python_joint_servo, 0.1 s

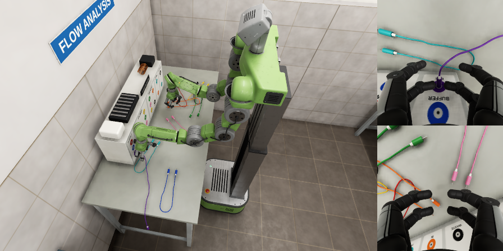R joints 3 0 32 77 124 142 62, 499 -223 97, -1 -1 -100, 52 86 -1, 26, tips 18 -21 130, 18 21 130, -18 21 130, -18 -21 130. L joints 3 11 37 50 145 110 52, 607 225 81, 14 0 -99, -1 100 -1, 63, tips 18 43 140, 18 -36 148, -18 -16 130, -18 15 130. Torso joints 838. Base. Camera 182 905 1284, 11 -62 -78, -98 -18 0
right.servo_j([0.057, -0.003, 0.560, 1.351, 2.169, 2.472, 1.091])
right.gripper.move(0.026)
right.move_thumb(0.018, -0.021, 0.130)
right.move_index(0.018, 0.021, 0.130)
right.move_middle(-0.018, 0.021, 0.130)
right.move_ring(-0.018, -0.021, 0.130)
left.servo_j([0.059, 0.197, 0.643, 0.872, 2.537, 1.913, 0.903])
left.gripper.move(0.063)
left.move_thumb(0.018, 0.043, 0.140)
left.move_index(0.018, -0.036, 0.148)
left.move_middle(-0.018, -0.016, 0.130)
left.move_ring(-0.018, 0.015, 0.130)
torso.move(0.838)
base.move(0.000, 0.000, 0.000)

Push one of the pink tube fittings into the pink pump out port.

right.servo_j([-0.068, 0.124, 0.407, 1.320, 2.263, 2.354, 1.460])
left.servo_j([0.092, 0.072, 0.798, 0.920, 2.401, 2.151, 0.791])
left.gripper.move(0.079)
left.move_thumb(0.018, 0.044, 0.145)
left.move_index(0.018, -0.050, 0.147)
left.move_middle(-0.018, -0.038, 0.138)
left.move_ring(-0.018, 0.037, 0.137)
